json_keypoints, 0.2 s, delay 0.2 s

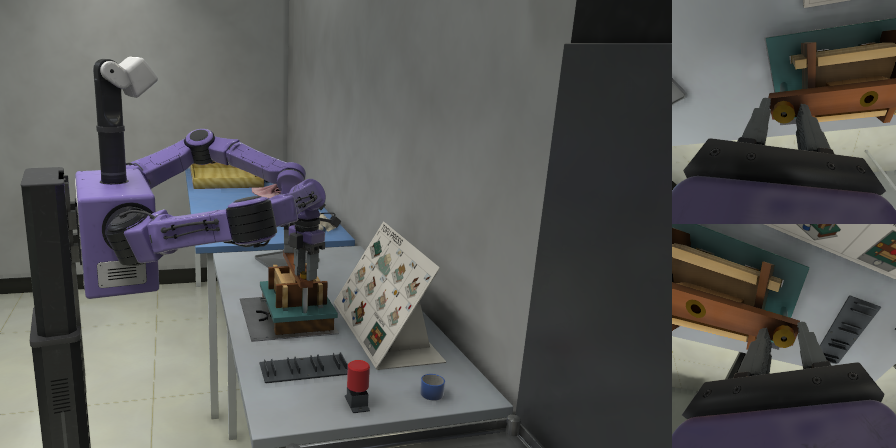R 505 -172 954, 0 0 -100, 34 -94 0, 38. L 538 51 954, -1 0 -100, -44 -90 0, 38. Base. Camera -39 -1599 1526, 39 88 -27, 92 -39 3
{"right": {"points": [505.3, -171.6, 1073.6, 495.5, -144.6, 953.5, 515.2, -199.5, 953.7]}, "left": {"points": [538.6, 51.2, 1074.0, 525.2, 25.5, 954.1, 550.7, 77.2, 954.0]}, "base": [0.0, 0.0, 0.000]}

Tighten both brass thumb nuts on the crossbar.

{"right": {"points": [505.3, -171.4, 1073.5, 476.7, -167.9, 953.4, 534.5, -175.3, 953.6]}, "left": {"points": [538.7, 52.3, 1073.8, 555.5, 28.6, 953.9, 521.0, 74.7, 953.8]}}
